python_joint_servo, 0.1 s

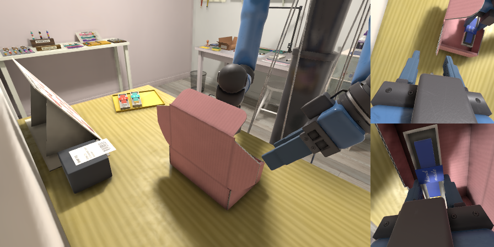R joints -26 23 90 -1 -107 -62, 538 2 71, 10 3 -99, 99 -4 10, 45. L joints 12 40 84 41 -114 -78, 654 197 239, 17 -58 -79, -99 -9 -14, 50. Torso joints 659. Base. Camera 972 285 467, -60 -61 -51, -72 70 2
right.servo_j([-0.451, 0.404, 1.565, -0.017, -1.865, -1.090])
right.gripper.move(0.045)
left.servo_j([0.204, 0.704, 1.460, 0.723, -1.985, -1.366])
left.gripper.move(0.050)
torso.move(0.659)
base.move(0.000, 0.000, 0.000)

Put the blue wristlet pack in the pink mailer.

right.servo_j([-0.450, 0.378, 1.482, -0.017, -1.754, -1.089])
right.gripper.move(0.043)
left.servo_j([0.205, 0.704, 1.459, 0.724, -1.985, -1.367])
base.move(0.000, 0.000, -0.001)
